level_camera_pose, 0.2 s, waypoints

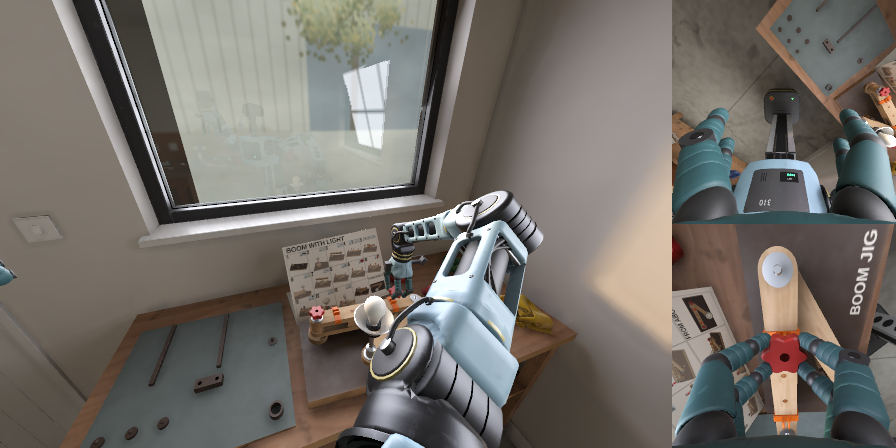R 204 539 584, -1 100 0, 20 0 -98, 26, tips 19 -20 131, 19 22 131, -19 22 131, -19 -20 131. L -342 123 105, 0 100 0, 46 0 89, 112, tips 19 66 131, 19 -66 131, -19 -66 131, -19 66 131. Base. Camera 1525, 0 44 90, 100 0 0
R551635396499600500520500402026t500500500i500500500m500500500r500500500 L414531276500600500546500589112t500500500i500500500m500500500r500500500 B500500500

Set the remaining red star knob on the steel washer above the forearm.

R564636398500600500552500414011t500508497i500486495m500487496r500512496
